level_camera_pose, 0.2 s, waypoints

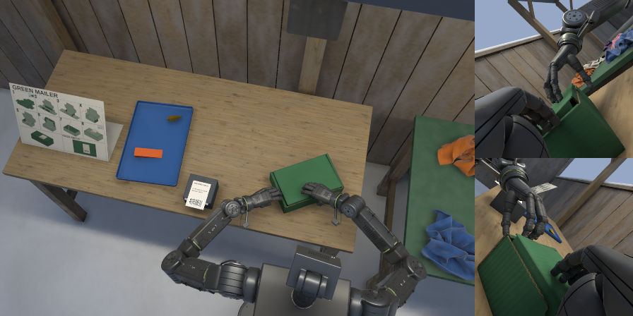R 253 1709 632, -33 92 24, -75 -40 53, 71, tips 13 -5 104, 18 79 106, 3 79 105, -11 83 102, -23 82 89. L 108 1721 623, 57 78 25, -74 62 -26, 43, tips 13 -11 104, 18 -66 106, 3 -68 106, -11 -68 103, -23 -70 92. Base. Camera 2594, -2 90 43, 100 2 0
R563927408467592524425460553071t500500500i500500500m500500500r500500500l500500500 L527930406557578525426562474043t500500500i500500500m500500500r500500500l500500500 B500500500

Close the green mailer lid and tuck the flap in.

R564927408468592522425461553055i500496501m501489500l500501499 L525927405556579525425561474039i500508499m501499500r500501500l500501500
